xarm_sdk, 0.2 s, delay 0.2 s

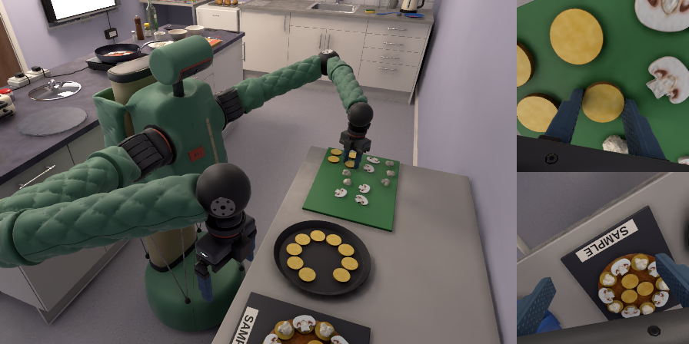R 643 -492 223, 0 0 -100, 8 100 0, 110. L 626 315 24, 0 1 -100, 93 -36 0, 43. Camera 921 -825 775, -44 69 -58, 84 54 1
right.set_servo_cartesian([642.7, -491.5, 223.5, 180.0, -0.2, 175.2])
right.set_gripper_position(850)
left.set_servo_cartesian([625.7, 314.8, 23.8, -179.9, -0.3, 69.0])
left.set_gripper_position(335)

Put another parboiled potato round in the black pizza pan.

right.set_servo_cartesian([642.8, -491.4, 223.5, 180.0, -0.2, 175.2])
left.set_servo_cartesian([626.6, 311.3, 39.8, -179.9, -0.3, 68.8])
left.set_gripper_position(311)
